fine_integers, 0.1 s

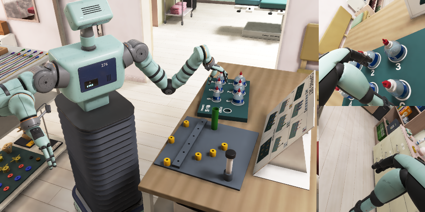R 428 -365 232, 0 0 -100, 100 0 0, 81, tips 13 -10 103, 18 89 104, 3 90 105. L 287 596 141, 0 -1 -100, -32 -95 0, 81, tips 12 10 103, 20 -89 104, 5 -90 105. Base. Camera 1306 -506 925, -69 48 -53, 59 81 -3
42763,-36506,23179,-22200,-22199,16,8060,1261,-1033,10330,1784,8897,10429,339,8961,10529,28718,59613,14081,30955,-5081,49,8060,1240,1012,10294,1958,-8947,10417,498,-8993,10474,0,0,0

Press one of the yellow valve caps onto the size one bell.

42800,-36545,23155,-22193,-22190,19,8060,1258,-1031,10331,1784,8896,10429,337,8961,10529,30243,58379,15538,30936,-5494,-74,6774,1240,-388,10394,1958,-8147,10517,498,-7993,10474,-2,0,-3
